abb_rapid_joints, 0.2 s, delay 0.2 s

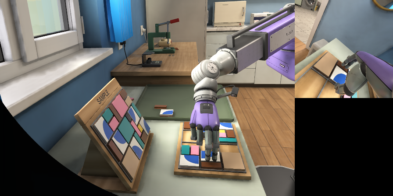R joints -42 78 126 39 -49 -61, 487 538 820, 1 13 -99, 9 99 13, 54, tips 14 12 122, 24 81 123, 6 82 123, -9 32 78, -18 32 70. Torso joints 630. Base. Camera 591 1180 1205, 9 -94 -33, -100 -8 -4
MoveAbsJ [-42.3,78.1,125.9,38.7,-49.1,-60.8], vmax, fine, tool0;
g_MoveTo 54.4;
Set_thumb [14.5,12.4,122.1];
Set_index [23.8,81.5,122.5];
Set_middle [6.4,82.1,123.2];
Set_ring [-9.0,31.5,78.2];
Set_little [-18.2,31.9,69.8];
Set_torso [630.0];
Set_base [0.0,0.0,0.0];

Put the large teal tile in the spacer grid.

MoveAbsJ [-42.6,78.2,129.7,38.5,-48.9,-60.5], vmax, fine, tool0;
g_MoveTo 55.0;
Set_thumb [14.5,11.9,122.1];
Set_index [23.8,81.6,122.5];
Set_middle [6.3,82.3,123.3];
Set_ring [-9.0,31.2,77.1];
Set_little [-17.9,32.4,69.7];
Set_base [0.2,-0.1,0.0];
